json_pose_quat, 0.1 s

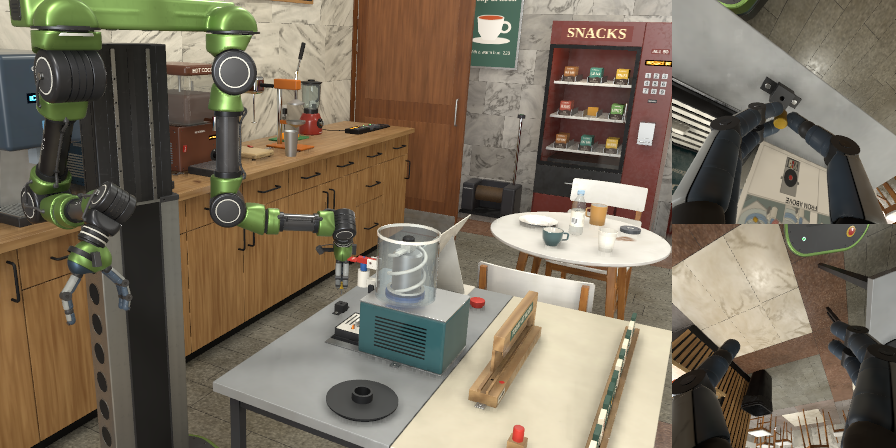R 268 -284 1032, 18 0 -98, 3 100 1, 100, tips 0 -59 145, 12 58 147, -12 58 146. L 199 541 857, -4 4 -100, -69 73 5, 3, tips 0 10 144, 12 -9 146, -12 -11 146. Base. Camera 1527 -826 1623, -68 68 -29, 70 71 3
{"right": {"position": [0.268, -0.284, 1.032], "rotation": [0.090, 0.015, 0.996, 0.002], "gripper": 0.100, "thumb": [0.000, -0.059, 0.145], "index": [0.012, 0.058, 0.147], "middle": [-0.012, 0.058, 0.146]}, "left": {"position": [0.199, 0.541, 0.857], "rotation": [0.011, 0.370, -0.929, -0.025], "gripper": 0.003, "thumb": [0.000, 0.010, 0.144], "index": [0.012, -0.009, 0.146], "middle": [-0.012, -0.011, 0.146]}, "base": [0.000, 0.000, 0.000]}

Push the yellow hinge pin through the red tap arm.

{"left": {"position": [0.216, 0.510, 0.886], "rotation": [0.053, 0.301, -0.943, -0.132], "gripper": 0.000, "thumb": [0.000, -0.002, 0.139], "index": [0.012, 0.002, 0.142], "middle": [-0.012, 0.000, 0.142]}}
